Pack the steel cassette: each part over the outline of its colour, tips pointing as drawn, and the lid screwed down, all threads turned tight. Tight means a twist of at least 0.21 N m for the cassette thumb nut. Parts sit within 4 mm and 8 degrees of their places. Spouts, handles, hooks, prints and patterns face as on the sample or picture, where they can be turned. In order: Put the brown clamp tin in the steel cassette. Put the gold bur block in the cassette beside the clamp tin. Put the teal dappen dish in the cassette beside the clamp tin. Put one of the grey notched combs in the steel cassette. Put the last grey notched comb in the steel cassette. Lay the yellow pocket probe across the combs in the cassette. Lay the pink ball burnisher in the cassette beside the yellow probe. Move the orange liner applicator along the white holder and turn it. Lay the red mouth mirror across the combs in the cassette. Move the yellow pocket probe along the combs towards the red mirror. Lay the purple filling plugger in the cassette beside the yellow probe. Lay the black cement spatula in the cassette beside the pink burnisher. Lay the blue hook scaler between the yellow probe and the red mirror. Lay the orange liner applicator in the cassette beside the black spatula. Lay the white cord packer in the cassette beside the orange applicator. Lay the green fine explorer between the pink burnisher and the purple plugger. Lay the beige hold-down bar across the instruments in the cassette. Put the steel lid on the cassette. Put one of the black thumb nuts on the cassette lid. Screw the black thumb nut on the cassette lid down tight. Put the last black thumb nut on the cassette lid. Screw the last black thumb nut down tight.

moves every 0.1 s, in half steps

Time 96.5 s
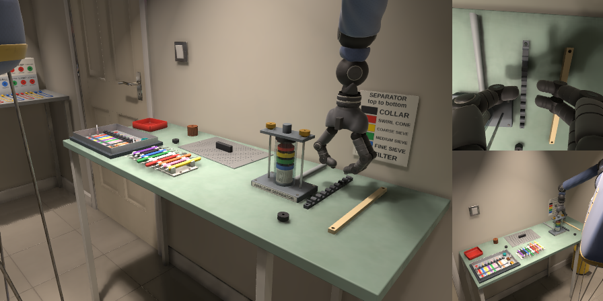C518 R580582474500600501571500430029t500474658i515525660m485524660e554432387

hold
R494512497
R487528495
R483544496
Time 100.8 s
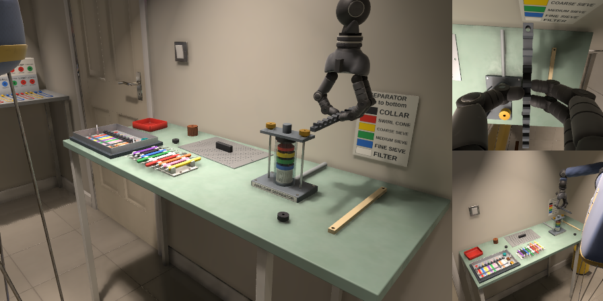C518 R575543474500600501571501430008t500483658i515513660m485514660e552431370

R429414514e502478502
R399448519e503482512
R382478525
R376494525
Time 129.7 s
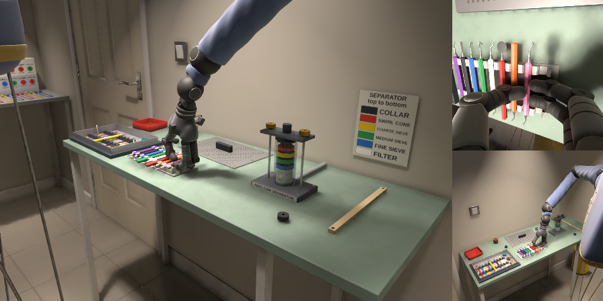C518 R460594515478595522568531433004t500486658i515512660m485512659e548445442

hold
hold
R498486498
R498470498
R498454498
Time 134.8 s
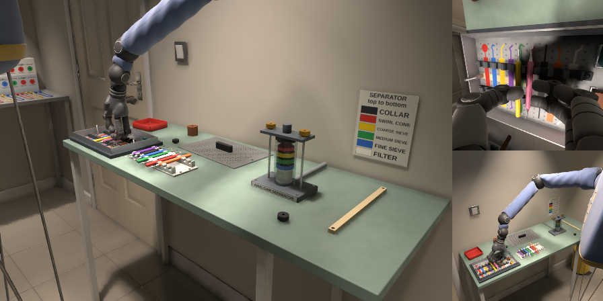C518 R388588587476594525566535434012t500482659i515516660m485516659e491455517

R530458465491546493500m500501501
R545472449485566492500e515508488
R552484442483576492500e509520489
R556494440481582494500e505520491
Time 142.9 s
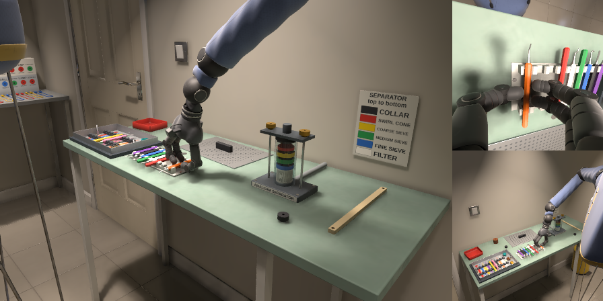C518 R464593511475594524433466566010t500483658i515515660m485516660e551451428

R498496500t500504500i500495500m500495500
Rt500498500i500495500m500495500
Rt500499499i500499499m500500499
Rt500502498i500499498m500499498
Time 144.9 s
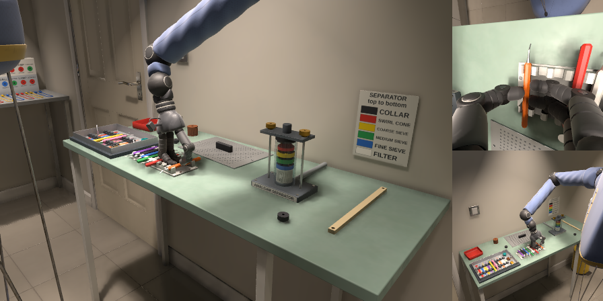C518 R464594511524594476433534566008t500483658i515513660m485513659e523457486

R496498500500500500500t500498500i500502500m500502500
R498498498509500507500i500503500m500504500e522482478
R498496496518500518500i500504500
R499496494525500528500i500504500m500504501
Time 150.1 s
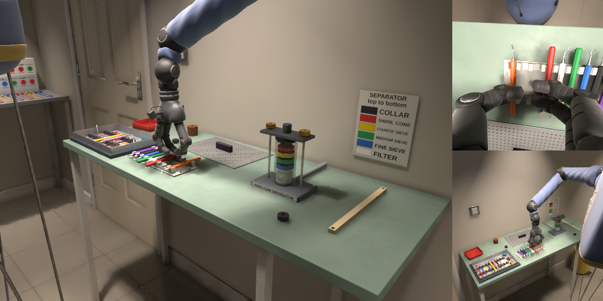C518 R457586518500600500428500570012t500482658i515516660m485517659e538448467

R469494533540500540500
R478496524529502529500
R485496514518502518500
R491496507509500509500
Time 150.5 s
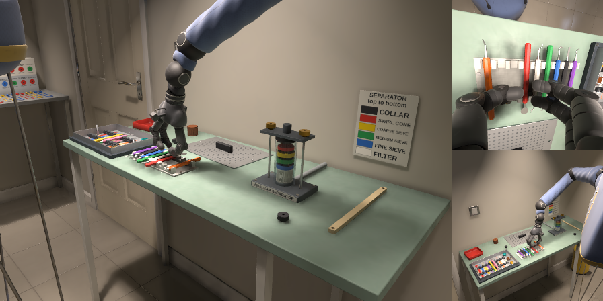C518 R452585524480596520432471567013t500482658i515517660m485517659e545450449

hold
R500498498502500502500
hold
hold
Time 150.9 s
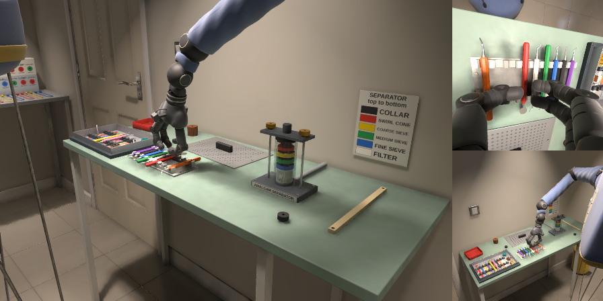C518 R452586524478595522432469567013t500482658i515517660m485517659e546450446

R494512499
R490524497
R490528497
R494522497
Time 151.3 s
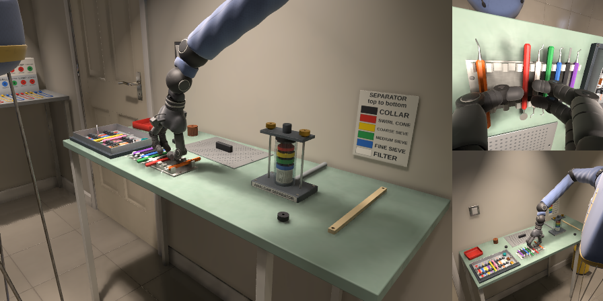C518 R451589524478595522432469566013t500482658i515517660m485517659e545453448

R496518498
R498516498
hold
R498500498m500500501
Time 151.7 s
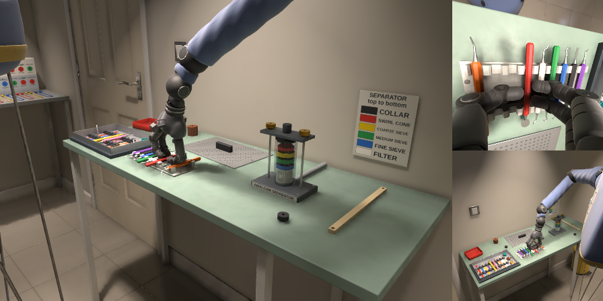C518 R451593524478595522432469566013t500482658i515516659m485516659e545454449

Ri500500501
Rt500505501i500496501m500496501
hold
Ri500496500m500495500
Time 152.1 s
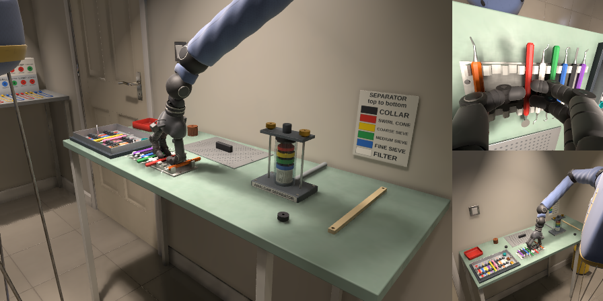C518 R451593524478595522432469566006t500485659i515513660m485514660e545454448

Rt500500499i500500501m500500501
Rt500501498i500499499m500499499
Rt500502498i500498499m500498499
hold
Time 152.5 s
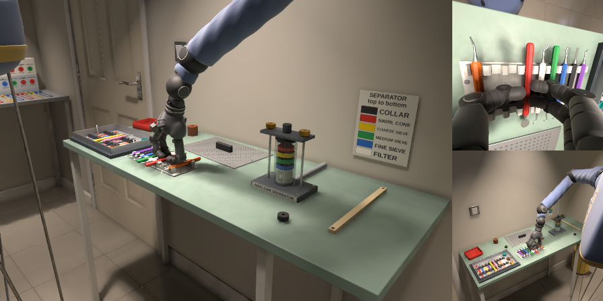C518 R451594524478595522432469566006t500485658i515513660m485513660e545455449

Rt500503499
hold
hold
R498486498i500498499m500498499
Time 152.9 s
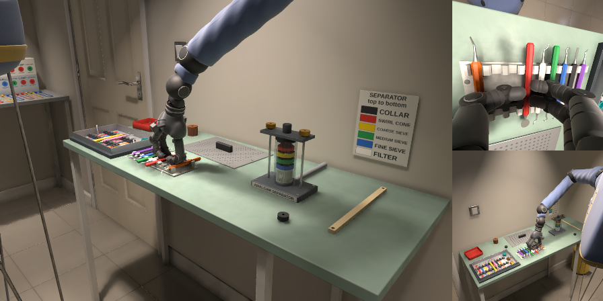C518 R451593524478595522432469566005t500486658i515513660m485513660e545455449

R498474498e504486496
R498458498e507474493
R494448503
R476442523
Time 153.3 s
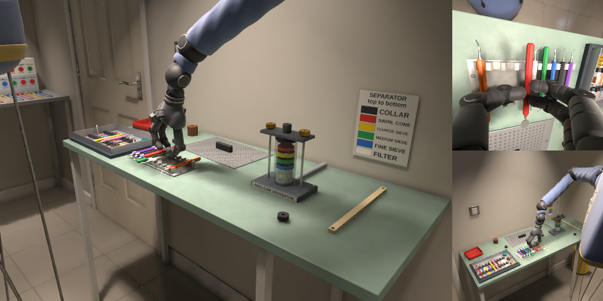C518 R451586524478595522432469566005t500486658i515513660m485513660e546450448

R452448541500500502500
R432468564
R420488577502500502500e457514591
R414496582e450514598
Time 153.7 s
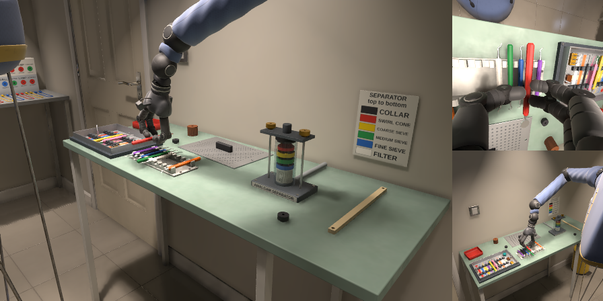C518 R436579539476594523433467566005t500486658i515513660m485513660e540451462

R416496579502500502500e447518590
R416496577504500502500e446520582
R416498577504500502500e442522581
R416496579504500504500e440514579
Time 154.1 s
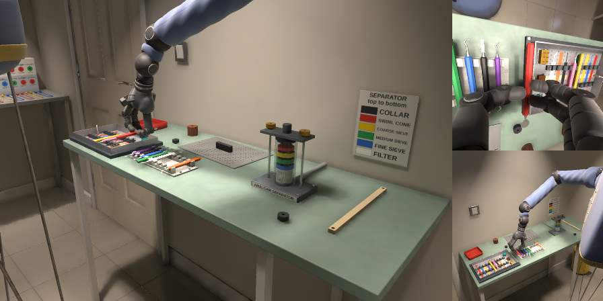C518 R418579557475594525433465565005t500486658i515513660m485513660e527455482

R416498579
R416496579502500502500
R416498579504500502500
R416496579e432516564
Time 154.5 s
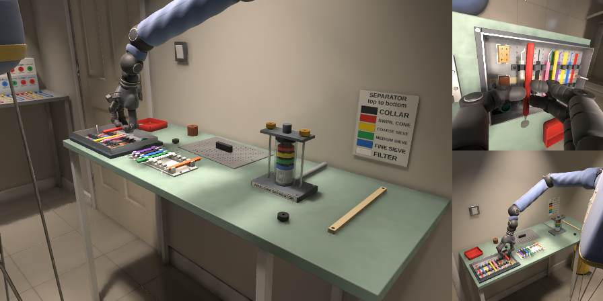C518 R402579573473593526434463565005t500486658i515513660m485513660e512458499

R418498579504502502500e426512564
R416498581504502504500e424514560
R416504579504500504500e423518554
R418512577e417522553
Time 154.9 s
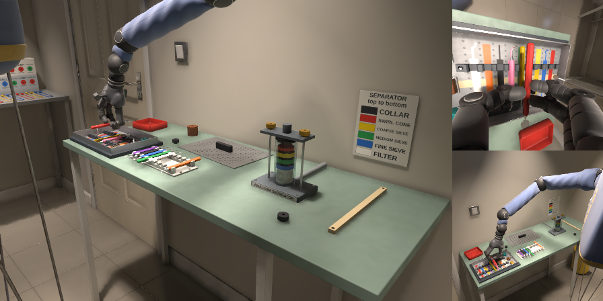C518 R382580592471592528435460564005t500486658i515513660m485513660e495461512

R419518575504500502500e413526550
R425522570e418528541
R434520563504500502500e423526534
R451516545e440520524
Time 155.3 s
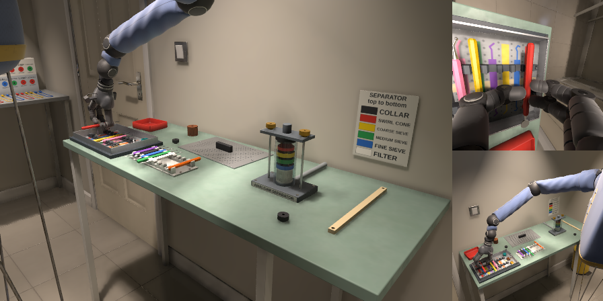C518 R367585607470591529435459564005t500486658i515513660m485513660e477466522

R469510527e461514514
R487504511e484510504
Re494506501
R500498498502502500500
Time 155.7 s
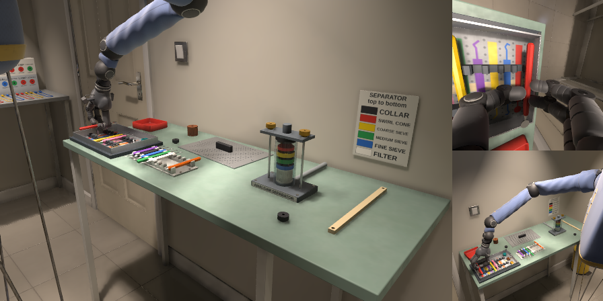C518 R364586610470591529435458564005t500486658i515513660m485513660e472467524

hold
hold
R500510496502500500500
R502522496
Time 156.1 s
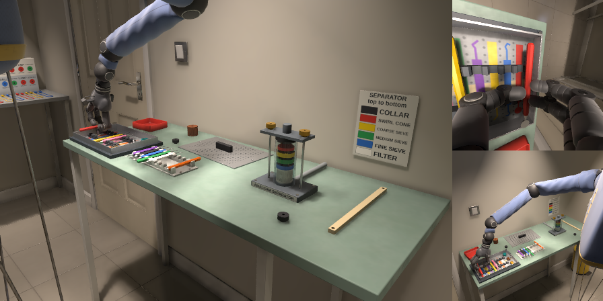C518 R364588610470591530435458564005t500486658i515513660m485513660e472468524

R502524496
R500518498
R500518496t500502500i500497498m500497498
R500516496
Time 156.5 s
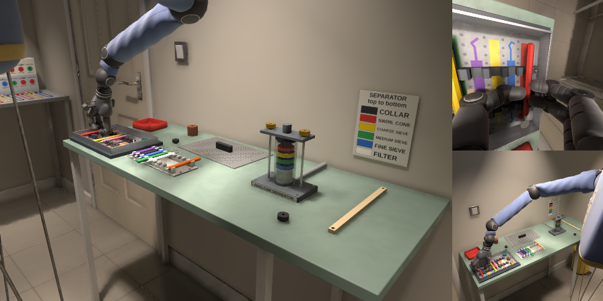C518 R365593610470590530436457563005t500486659i515513659m485513659e471471523

hold
hold
hold
R496500498t500503498i500496498m500496498e492496505
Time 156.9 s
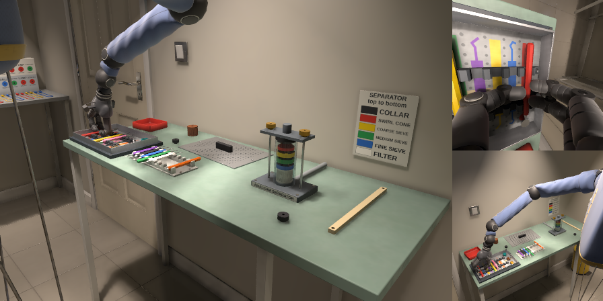C518 R365593609470591530436458564004t500486659i515512659m485512659e471472523

R494500501e492498505
hold
R496498498t500503499i500498499m500497499
Rt500501500i500499500m500499500
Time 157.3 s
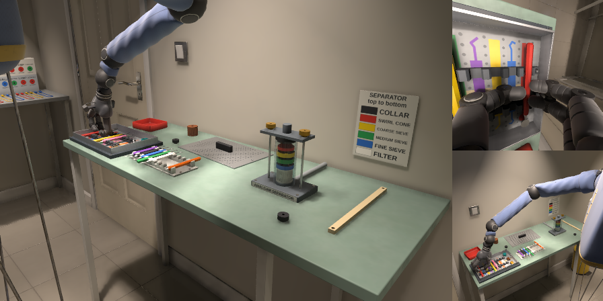C518 R365593610470591530435457563004t500486659i515512659m485512659e471471523

Rt500499500i500501500m500501500
Rt500498500i500503500m500503500
R496498498t500497500i500504500m500503500
hold
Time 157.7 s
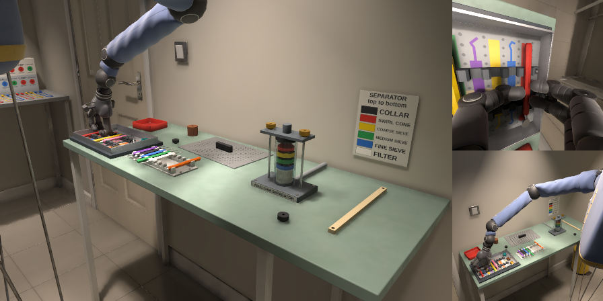C518 R365593610470590531435457563008t500484658i515514659m485514659e471471523

Rm500502500
Rt500498500m500502500
R498496498i500502501
R498488498t500498501
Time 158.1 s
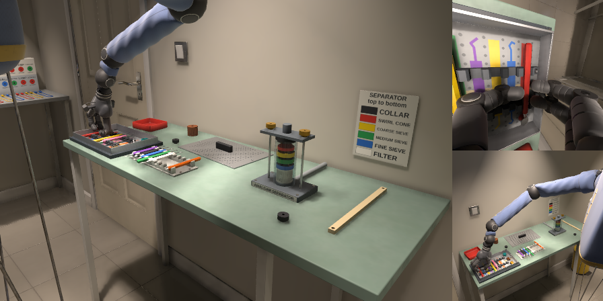C518 R365593610470590530435457563011t500482658i515516659m485516659e471471523

R498474498t500498501
R498456498500500498500t500499500i500499500
R503448494495500494500t500501500i500500501
R516452480482498482500t500501500m500500501e469448529
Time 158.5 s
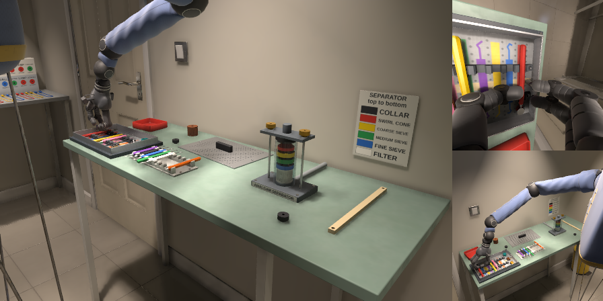C518 R366585609473592528434461564012t500482659i515516660m485516659e472467524

R532464464466498467500e429436548
R542478457455500455500e384442559
R547492451450500449500e353460558
R543502451453500451500e339468551
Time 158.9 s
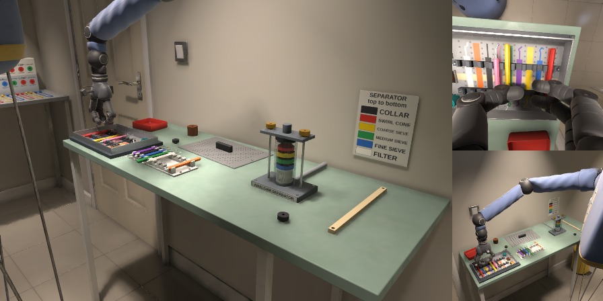C518 R376582598502600498428503570012t500482659i515516660m485516660e454455534

R540512458457500456500e333474540
R531518469466500465500e346484526
R518518480480502478500e385492514
R509514489491502487500e424502506
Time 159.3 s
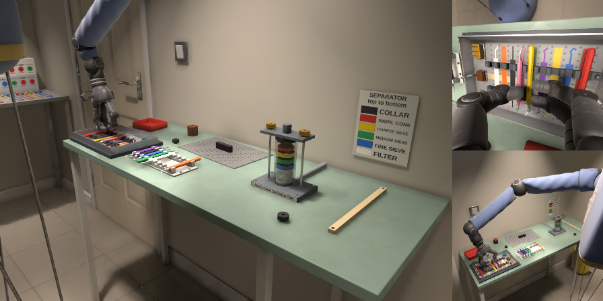C518 R382586592521595478432531567012t500482659i515516660m485516660e428450540

hold
R500502496
hold
hold
